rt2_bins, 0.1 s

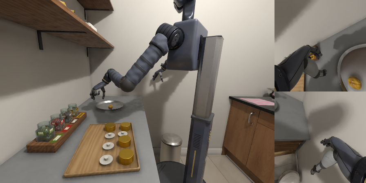R 442 -360 221, 0 0 -100, 100 0 0, 96, tips 15 -12 123, 21 106 124, 4 106 125, -13 107 122, -28 104 102. L 576 326 126, 0 0 -100, -59 -81 0, 53, tips 15 -13 124, 24 -80 126, 6 -80 125, -10 -41 65, -21 -39 59. Base. Camera -249 866 395, 61 -76 -22, -78 -63 2

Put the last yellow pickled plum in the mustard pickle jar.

0 128 128 128 128 128 128 0 128 128 128 128 128 128 128 128 128 128 128 128 128 128 128 127 112 121 128 128 128 115 128 128 128 128 128 128 128 128 128 128 129 128 128 128 128 128 128 128
